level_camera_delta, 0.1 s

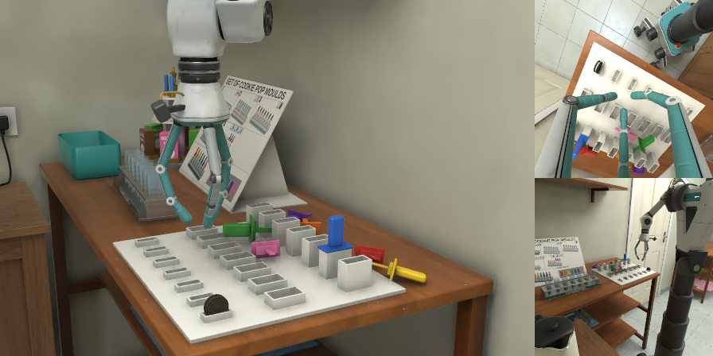R -97 289 907, 0 100 1, -43 -1 90, 30, tips 0 -21 200, 19 11 200, -19 10 200. Base. Camera 419, 0 25 97, 100 0 0

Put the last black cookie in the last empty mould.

R522532437499540500499t500500500i500500500m500500500 B500500500
